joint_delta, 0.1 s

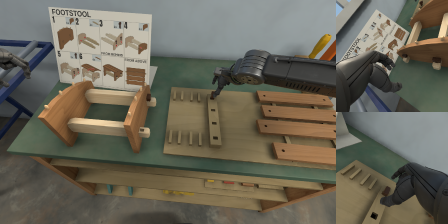R joints 96 56 -107 108 56 -51 81, 592 -207 845, 4 25 -97, 99 -17 0, 38, tips 13 5 105, 12 73 106, 5 36 62, -9 34 55, -18 33 49. L joints 102 73 -95 78 116 -69 -43, 559 417 950, 0 0 -100, -71 71 0, 42, tips 12 -12 104, 20 -67 105, 6 -67 105, -8 -34 55, -18 -33 50. Torso joints 609. Base. Head -4 51. Camera 152 -6 1274, 62 -4 -79, -6 -100 0

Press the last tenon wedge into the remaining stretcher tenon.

R501507498495503504488499t499500500i500500500m500500499r500500500l500500500 L502499499499500500500501t500500500i500500500m500500500r500500500l501500499
